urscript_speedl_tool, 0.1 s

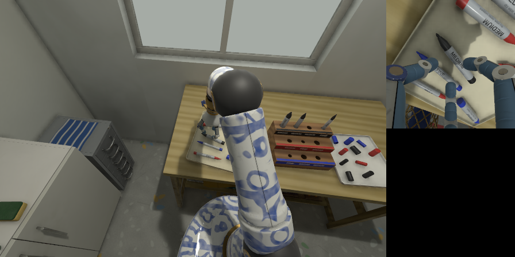R 85 684 510, -1 100 0, 100 0 -9, 42, tips 0 -29 147, 25 15 146, -25 15 147. Base. Camera 751, 0 79 61, 100 0 0

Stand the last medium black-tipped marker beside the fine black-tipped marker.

speedl(in_tool([-0.007, 0.001, 0.088, 0.00, 0.00, 0.00]), a=5)
rq_move(180)
set_thumb([0.000, 0.000, 0.000])
set_index([0.000, 0.000, 0.000])
set_middle([0.000, 0.000, 0.000])
set_base([0.000, 0.000, 0.00])
